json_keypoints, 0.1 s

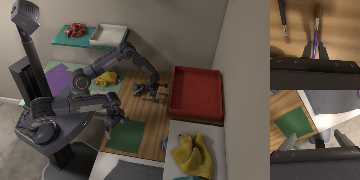R 444 41 1064, 0 0 -100, 0 -100 0, 110. L 369 589 774, 0 0 -100, 35 -93 0, 19. Base. Camera 998 -572 2154, -41 59 -70, 84 55 -2
{"right": {"points": [444.2, 41.5, 1183.6, 444.1, 106.3, 1063.5, 444.0, -23.7, 1063.7]}, "left": {"points": [369.4, 589.0, 893.8, 376.0, 570.3, 773.9, 362.1, 606.9, 773.8]}, "base": [0.0, 0.0, 0.000]}

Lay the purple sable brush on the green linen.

{"right": {"points": [444.2, 41.2, 1183.5, 444.1, 106.1, 1063.4, 444.0, -23.9, 1063.6]}, "left": {"points": [370.3, 589.2, 888.2, 378.0, 567.5, 768.2, 361.8, 610.2, 768.2]}, "base": [0.0, -0.2, 0.000]}
